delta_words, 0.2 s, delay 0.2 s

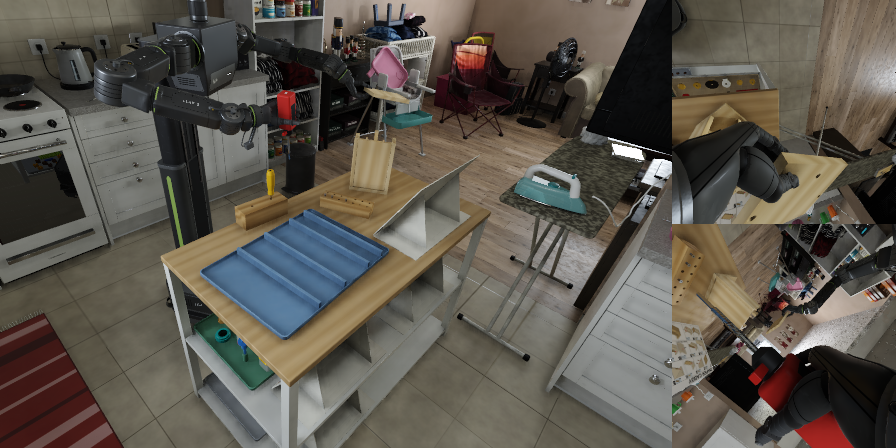R -86 408 1133, 100 1 -5, 5 0 100, 30, tips 12 -1 106, 22 45 100, 4 38 100, -12 39 99, -24 48 90. L 190 489 1781, 100 0 -5, 1 -100 6, 9, tips 13 -27 104, 18 -49 105, 4 -49 105, -10 -47 99, -23 -45 91. Base. Camera 1646, 4 57 82, 100 -7 0

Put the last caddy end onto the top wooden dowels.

R near 1 tipaway 0 close 15t497524502i494486493m501494495r503492495l504493497 L left 13 down 23 near 104 tipaway 3 cw 11 tipright 6 close 9t506460474i498523488m500508497r500503499l501501499 B500500500
